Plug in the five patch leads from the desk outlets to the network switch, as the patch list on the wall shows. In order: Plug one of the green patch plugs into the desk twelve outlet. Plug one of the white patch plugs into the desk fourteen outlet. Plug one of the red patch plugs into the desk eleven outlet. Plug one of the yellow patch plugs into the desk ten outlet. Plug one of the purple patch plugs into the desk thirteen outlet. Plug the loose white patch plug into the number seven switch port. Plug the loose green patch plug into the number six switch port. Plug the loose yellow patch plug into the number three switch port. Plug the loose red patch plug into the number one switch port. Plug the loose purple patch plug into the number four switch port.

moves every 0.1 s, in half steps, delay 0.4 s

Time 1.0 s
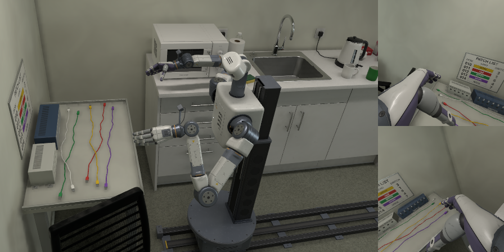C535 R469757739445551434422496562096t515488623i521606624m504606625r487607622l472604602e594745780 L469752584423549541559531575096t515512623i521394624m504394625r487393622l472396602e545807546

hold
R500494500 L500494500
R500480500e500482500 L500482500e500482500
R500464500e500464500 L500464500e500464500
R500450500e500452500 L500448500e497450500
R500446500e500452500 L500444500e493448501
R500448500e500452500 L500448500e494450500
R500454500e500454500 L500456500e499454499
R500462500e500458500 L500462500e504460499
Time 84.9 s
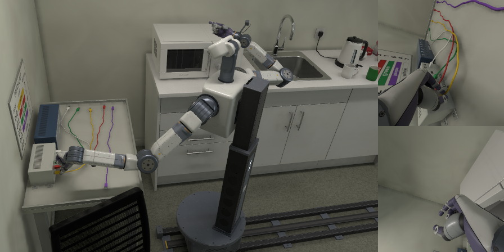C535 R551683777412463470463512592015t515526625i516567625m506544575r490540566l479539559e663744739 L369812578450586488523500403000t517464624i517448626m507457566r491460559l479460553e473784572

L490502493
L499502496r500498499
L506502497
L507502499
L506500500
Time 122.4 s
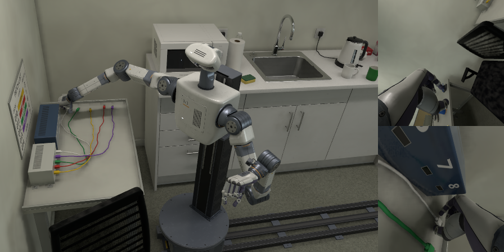C535 R334823733505583555400501508015t515526625i515568625m506544575r490540566l479539559e427741717 L562757490477578443591539516015t515474624i515431625m506456574r490459566l478461559e605801549

Re509524506
Ri500499499e513530507
Re516538507
Re516542504
Re518548501
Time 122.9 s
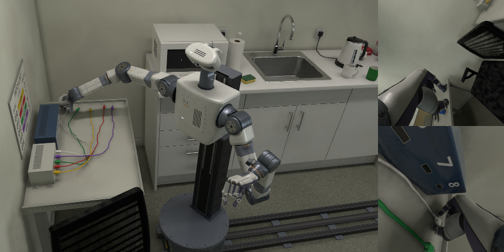C535 R334823733505583555400500508015t515526625i515568626m506544575r490540566l479539559e429745719 L562757490477578443591539516015t515474624i515431625m506456574r490459566l478461559e605801549

Re518554498
Re518556493
Re515558487
Re515558481
Re513550482
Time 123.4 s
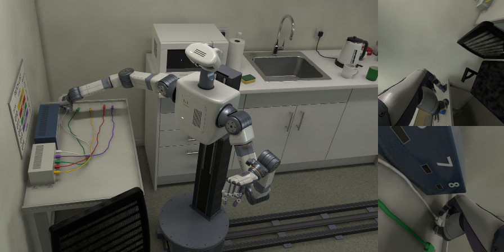C535 R334823733505583555400501508015t515526625i515567625m506544575r490540566l479539559e432754720 L562757490477578443591539516015t515474624i515431625m506456574r490459566l478461559e605801549

hold
hold
R500500500
hold
hold
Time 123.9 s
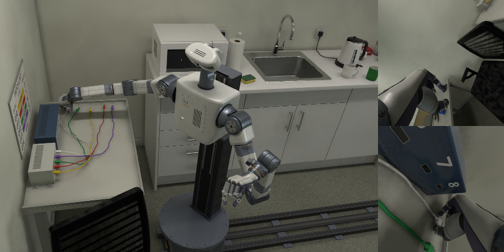C535 R334823733505583555400501508015t514526625i515567625m506544575r490540566l479539559e436768717 L562757490477578443591539516015t515474624i515431625m506456574r490459566l478461559e605801549

Rt501506500i500497501
R501498499
Ri500496500
Rt500505500i501493500
R500500500500502500500t500505500
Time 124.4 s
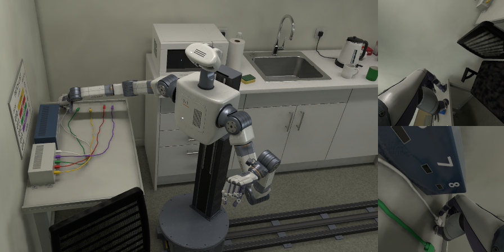C535 R334823733505583555400501508015t515526625i515567625m506544575r490540566l479539559e437769716 L562757490477578443591539516015t515474624i515431625m506456574r490459566l478461559e605801549

Rt500505500i501494500
Rt500501499i500497499
Rt501510496i502489496m500500498r500500498l500500499
Rt502519493i503481492m500500497r500500497l500500497
Rt502525490i504477490
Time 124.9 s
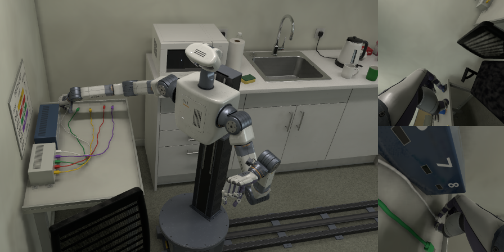C535 R334823733505583555400500509004t515534625i516561626m506544575r490540566l479539559e437769716 L562757490477578443591539516015t515474624i515431625m506456574r490459566l478461559e605801549

Rm500500497r500500497l501500497
R500496500m500500497r500500497l501501497
R500482497500496500500t503523491m500500497
R500464494500490500500m500500497r500500497l500500498
R501456493500476500500m500500497r500500497l500500498
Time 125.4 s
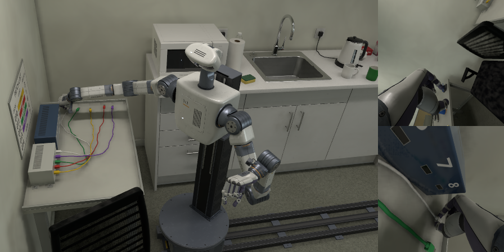C535 R334823733505583555400500509001t515535624i516558625m506544572r490540564l479539557e437769716 L562757490477578443591539516015t515474624i515431625m506456574r490459566l478461559e605801549

R503454494499466501500
R504456493497458500500m500500497r500501498l500501498
R504454493499458499500
R506456491500458500500
R508456489500458500500m500500497r499501499l500501499
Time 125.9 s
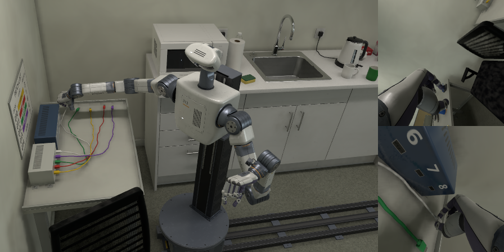C535 R334816732499583555400500498001t515535624i516558625m507544567r490540559l479540553e438766720 L562757490477578443591539516015t515474624i515431625m506456574r490459566l478461559e605801549

R513460484499458499500
R514462480499458499500
R518468476499458499500m500501499r500501499
R521474473497458500500
R522480469497458500500
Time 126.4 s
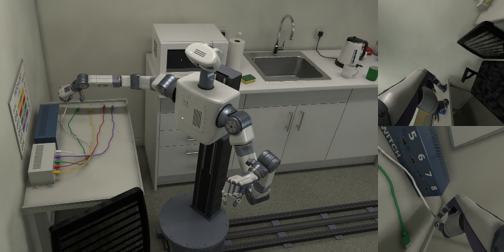C535 R335805729480584551407500462001t515535624i516558625m507544564r490541557l479541551e446763728 L562757490477578443591539516015t515474624i515431625m506456574r490459566l478461559e605801549

R525486469500458500500
R527490467500458500500
R528492466499458499500
R528494466499458499500
R525494466499458499500
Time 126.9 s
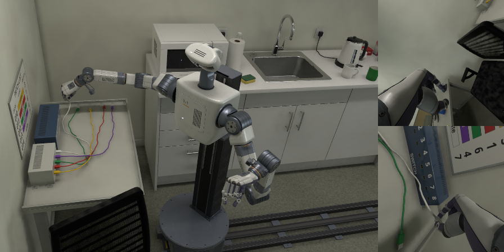C535 R339798722463585539427500432002t515535624i516558625m507545562r490542556l478541551e452764732 L562757490477578443591539516015t515474624i515431625m506456574r490459566l478461559e605801549

R525498466499456499500
R525500466499458499500
R522504466499458499500
R518510464499458499500
R508520469499458499500
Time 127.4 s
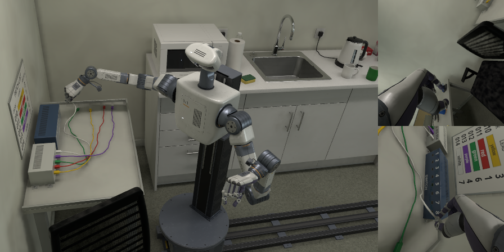C535 R345796713452585523456500410002t515535624i516558625m507545562r490542556l478541551e456766733 L562757490477578443591539516015t515474624i515431625m506456574r490459566l478461559e605801549

R498530476500458500500t504523491r500501499e469490486
R487538485500458500500
R482540490499458499500
R477546495499464499500
R473546496500472500500
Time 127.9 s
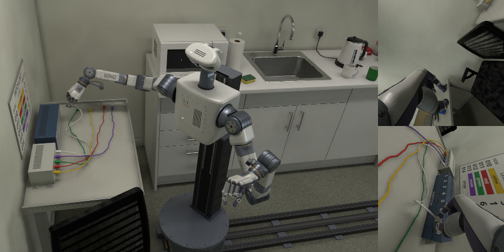C535 R349798704448585506488499401002t515535624i516558625m507545562r490542556l478541551e454767731 L562757490477578443591539516015t515474624i515431625m506456574r490459566l478461559e605801549

R473538496500484500500
R473526496
R482512496
hold
R500500500
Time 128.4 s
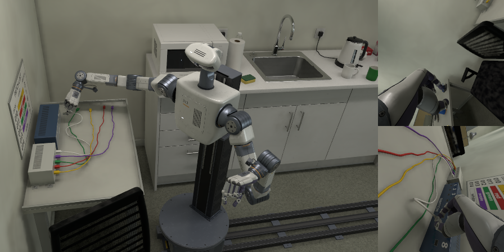C535 R345808701449585488520498402002t515535624i516558625m507545562r490543556l478541551e441763724 L562757490477578443591539516015t515474624i515431625m506456574r490459566l478461559e605801549

hold
hold
R500502500500502503500
R497502500499502507500
hold
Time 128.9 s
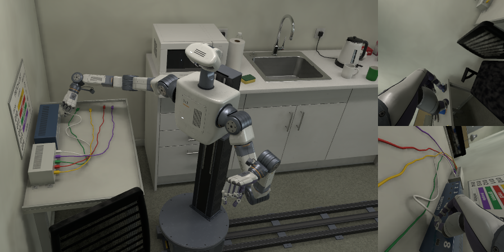C535 R341812700450585487523498403002t515535624i516558625m507545562r490543556l478541551e436762719 L562757490477578443591539516015t515474624i515431625m506456574r490459566l478461559e605801549

R494500500499500504500
R493500499
R493500499
R493500499
R493500499
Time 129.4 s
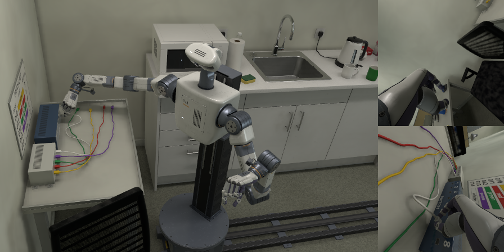C535 R341812700447584487522498402002t515535624i516558625m507545562r490543556l478541551e437763720 L562757490477578443591539516015t515474624i515431625m506456574r490459566l478461559e605801549

R490500499
R490500499
R487500499
R484500499
R500502500500500500500
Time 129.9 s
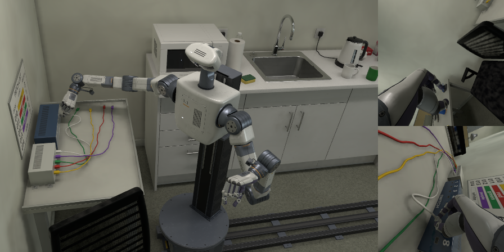C535 R339812700446583486522498402002t516535624i516558625m507545562r490543556l478541551e435763719 L562757490477578443591539516015t515474624i515431625m506456574r490459566l478461559e605801549

hold
hold
hold
hold
hold
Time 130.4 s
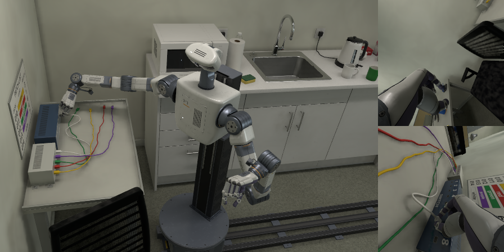C535 R338812700447583486522498403002t515535624i516558625m507545562r490543556l478541551e433762717 L562757490477578443591539516015t515474624i515431625m506456574r490459566l478461559e605801549

Rt503518494i503483494
R500498500t501506498i501494498
Rt500499500i500501500
Rt500497500i499503500
Rt500495500i499505500
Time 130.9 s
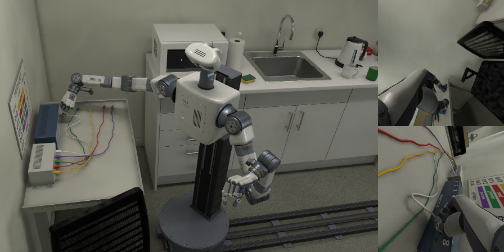C535 R338812700447583486522498403002t515535624i516558625m507545562r490543556l478541551e434762718 L562757490477578443591539516015t515474624i515431625m506456574r490459566l478461559e605801549

Rt500494500i499506500m500499505r500500503l500500503
Ri499504500m500499504r500499504l500499503
Rt500498500m500499508r500498507l501498506
Rm500500504r500499504l500499504
R506502500501500501500r500501504l500500503
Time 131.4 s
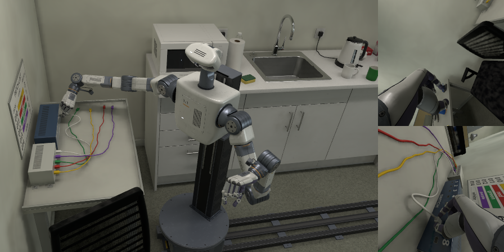C535 R338812700447584486522498403008t515531624i516563626m507545562r490543556l478541551e434762718 L562757490477578443591539516015t515474624i515431625m506456574r490459566l478461559e605801549

R513504501503500503500m499500502r500500502l500500502
R520506503r500500502
R520506503m500500502
R513504501m500500502r500499501l500500501
Rm500500502r500499501
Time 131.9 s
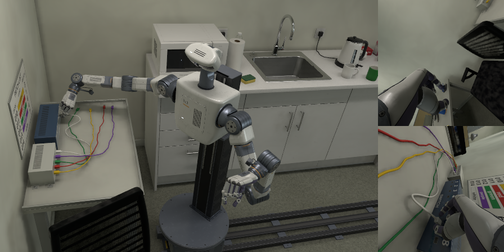C535 R339812700446583487522499403013t515528624i515566626m507544570r490542563l478540557e435762718 L562757490477578443591539516015t515474624i515431625m506456574r490459566l478461559e605801549

Rm500500502r500499501
Rm500500502r500500501
Rl501499501
Rt500505500i501494500
hold
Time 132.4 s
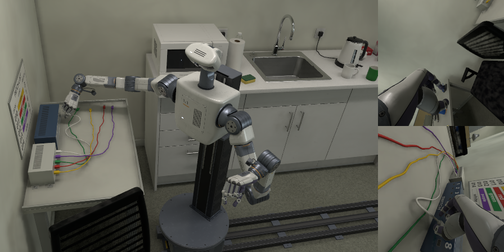C535 R342813700446583487522500402012t515528624i515566626m506543572r490541565l478540559e439764721 L562757490477578443591539516015t515474624i515431625m506456574r490459566l478461559e605801549

Ri501494500
Rt500504500i500494500
Rt500504500i500494500
Rt500504500i501494500
Rt500499500i501494500
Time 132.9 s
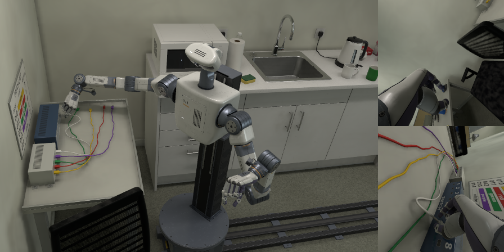C535 R342813700446583487522500403006t515531624i516561626m506543574r490540566l479539560e439764721 L562757490477578443591539516015t515474624i515431625m506456574r490459566l478461559e605801549

Rt500503499i501496498
Rt501513496i502487495m500500498r500500498l500501498
Rt502522492i503481491m500500497r500500497l501500497
R499500499m500500497
R497498497t502521492i503481491m500500497r500500497l501500497
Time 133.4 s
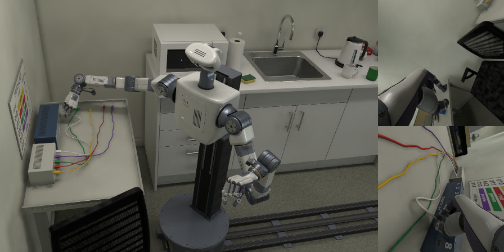C535 R342813700446583487522500403000t515534625i517554626m506543574r490540566l479539560e439764721 L562757490477578443591539516015t515474624i515431625m506456574r490459566l478461559e605801549

R493498496i502480491m500500497r500500497
R484498496m500500497l500500497
R479498496t502523491i503479490m500500497r500500497l500500498
R474498495m500500497l500500498
R473498493m500500497r500501497l500501498
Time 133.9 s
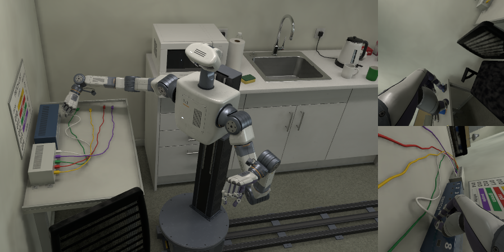C535 R342813700446583487522500403000t516536624i518552625m506544570r490540562l479539556e439764721 L562757490477578443591539516015t515474624i515431625m506456574r490459566l478461559e605801549

R473498493500500503500m500500497
R476500496
Rm500501498r499501498l500501499
R483500497
R490500499
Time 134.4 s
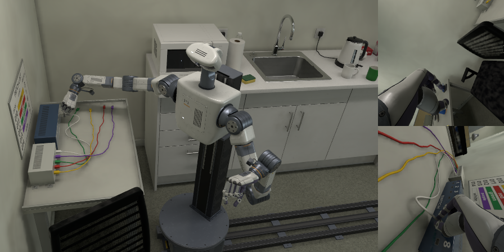C535 R340813700447584487523500403000t517536624i518552625m506544566r491541558l479540553e435763718 L563757490476578443591539516015t515474624i515431625m506456574r490459566l478461559e605801549

R499500499
R506500500i503478489r500502499l500501499
R508500500
hold
hold
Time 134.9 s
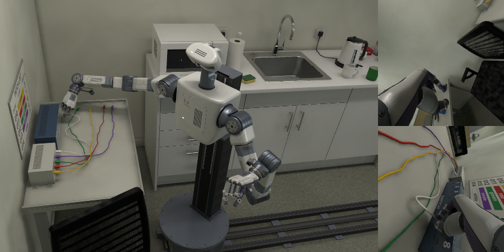C535 R340812700447584487523500403000t518536624i518552625m506545563r490542556l478541552e435763718 L563757490476578443591539516015t515474624i515431625m506456574r490459566l478461559e605801549

hold
R501498499
hold
hold
hold
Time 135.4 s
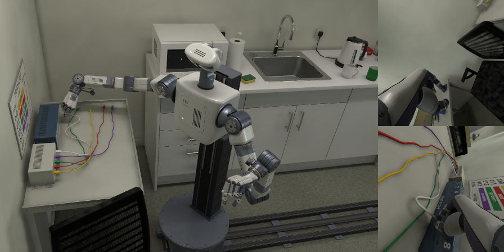C535 R340812700446583488522500403000t516536624i517552625m506545563r490543556l478542551e437764720 L562757490477578443591539516015t515474624i515431625m506456574r490459566l478461559e605801549

Rt501521492i503480491r500500501l500500501
R504500501t500511496i501491496m500499503r500498504l501499503
Rt499497499i499507499m500498507r500496505l501497505
Rt499490500i498515500m500500507r500498508l501498507
Rt500489501i499516500m500500505r500499506
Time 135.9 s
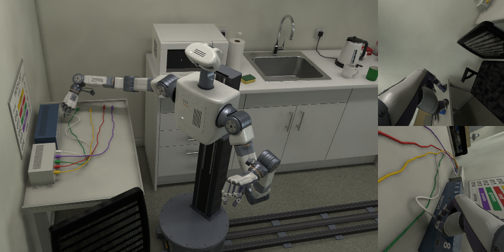C535 R340812700446583487522500403000t516536624i517552625m506545563r490543556l478542551e437764720 L562757490477578443591539516015t515474624i515431625m506456574r490459566l478461559e605801549

Rt500491501i499512501r500500504l500500504
Rt500497500i499504500m500500502r500500502
Rm500500502
Ri500499500m500500502r500500501
Ri500499500m500500502
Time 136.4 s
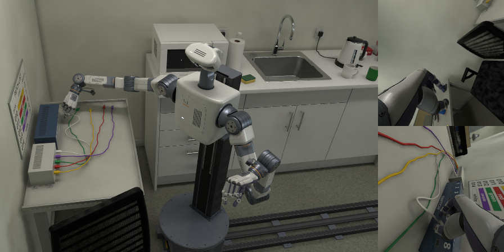C535 R341812700446583487522500403010t515529624i516564625m506544570r490540564l479539558e438764720 L562757490477578443591539516015t515474624i515431625m506456574r490459566l478461559e605801549

R503492500
R507474501
R513458504500504500500
R517450503500514500500
R520454503500524500500
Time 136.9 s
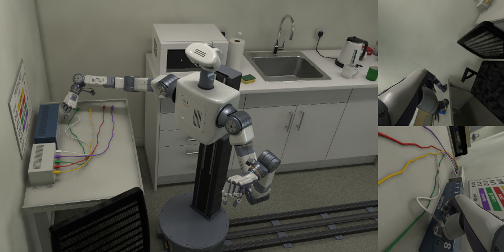C535 R341812700446583487522500403015t515526624i515568625m507543573r490540566l479539559e438764721 L562757490477578443591539516015t515474624i515431625m506456574r490459566l478461559e605801549

R521460501500532500500
R521468504500538500500
R520470505500540500500e551508531
R520472508499542499500
R517476514499540499500
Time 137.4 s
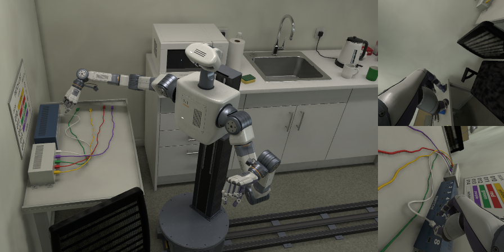C535 R345802701445583494511500401015t515526624i515568625m507543574r490540566l479539559e444764726 L562757490477578443591539516015t515474624i515431625m506456574r490459566l478461559e605801549

R513484521500540500500
R507494530500540500500
R505500532499540501500
R502506533499540501500
R497506531500540500500
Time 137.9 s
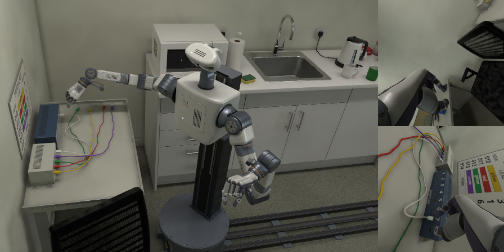C535 R349795704446583513477500403015t515526624i515568625m507543574r490540566l479539559e456766733 L562757490477578443591539516015t515474624i515431625m506456574r490459566l478461559e605801549

R496510533499540499500e509496506
R495512531500540500500
R496514533500540500500
R495512531500542500500
R496514530500540500500
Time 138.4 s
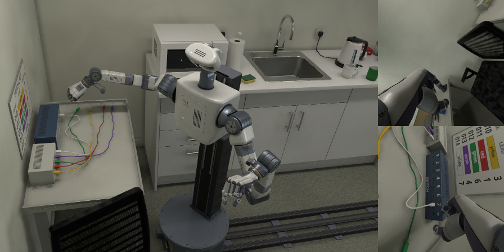C535 R350796712452583528448499415015t515526624i515568625m507543574r490540566l479539559e462768735 L562757490477578443591539516015t515474624i515431625m506456574r490459566l478461559e605801549

R495516528500540500500
R496520530500540500500
R495520528500540500500
R496524524500540500500
R495526523500540500500
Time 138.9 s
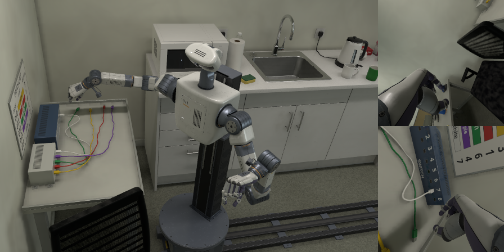C535 R350799721467584544420499440015t515526624i515568625m507543574r490540566l479539559e462768735 L562757490477578443591539516015t515474624i515431625m506456574r490459566l478461559e605801549

R496528521499540499500
R497530520499540499500
R497532517500540500500e473504482
R497534514500540500500
R497534511500540500500
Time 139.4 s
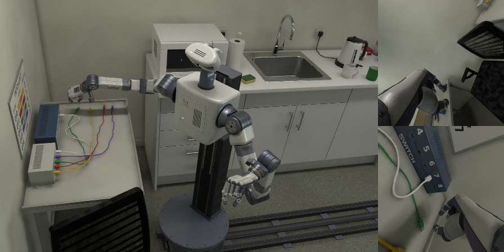C535 R349804727482584551405499468015t515526624i515568625m507543574r490540566l479539559e459772731 L562757490477578443591539516015t515474624i515431625m506456574r490459566l478461559e605801549

R496534510500536500500
R497534509501526499500
R500530506501516499500
hold
R500506500
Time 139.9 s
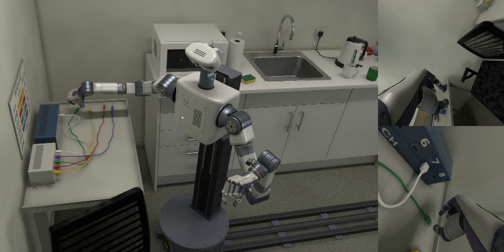C535 R349813732503584554400499506015t515526624i515568625m507543574r490540566l479539559e453774726 L562757490477578443591539516015t515474624i515431625m506456574r490459566l478461559e605801549

R500500500
hold
hold
hold
hold
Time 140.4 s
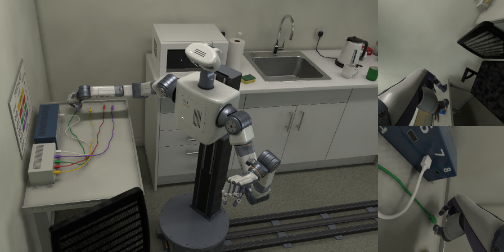C535 R349818733509584554401500516015t515526624i515568625m507543574r490540566l479539559e449775723 L562757490477578443591539516015t515474624i515431625m506456574r490459566l478461559e605801549

R499500499
hold
hold
hold
Re501508496
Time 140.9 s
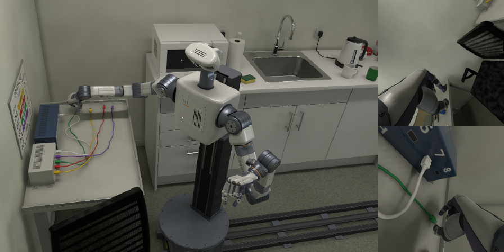C535 R349818733509584554401500516015t515526624i515568625m507543574r490540566l479539559e449775723 L562757490477578443591539516015t515474624i515431625m506456574r490459566l478461559e605801549

Re504534476
Re505558455
Re504566439
R500502500500500500500e501562434
Re497556429
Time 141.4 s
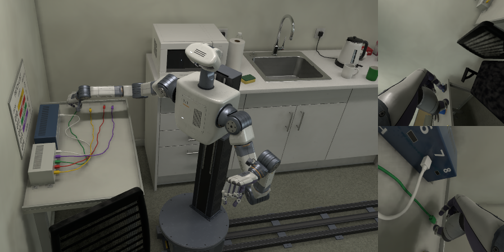C535 R349818733508584554401500516015t515526624i515568625m507543574r490540566l479539559e449776723 L562757490477578443591539516015t515474624i515431625m506456574r490459566l478461559e605801549

Re492550422
Re489542419
Re485534418
Re482528415
Re478520414
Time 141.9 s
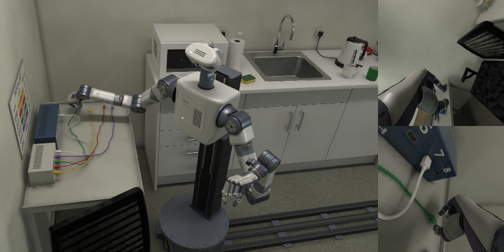C535 R349818733508584553401500516015t515526624i515568625m507543574r490540566l479539559e450790709 L562757490477578443591539516015t515474624i515431625m506456574r490459566l478461559e605801549

Re481510431
hold
hold
hold
R500500500
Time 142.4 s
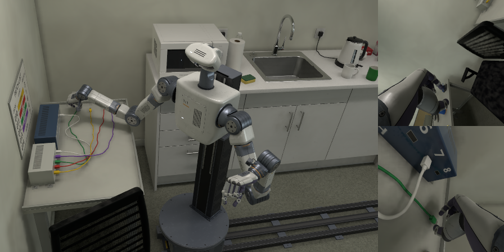C535 R349818733508584553401500516015t515526624i515568625m507543574r490540566l479539559e446798688 L562757490477578443591539516015t515474624i515431625m506456574r490459566l478461559e605801549

hold
R499502499
R500510500
R500520500
R499524499
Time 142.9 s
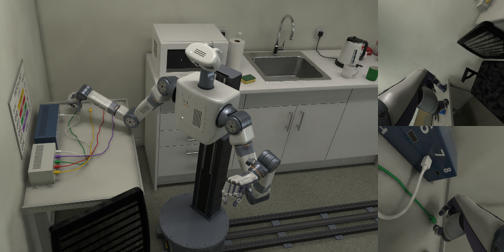C535 R349818733508584553401500516015t515526624i515568625m507543574r490540566l479539559e445799684 L562757490477578443591539516015t515474624i515431625m506456574r490459566l478461559e605801549

R497518500
hold
R500502500
hold
hold
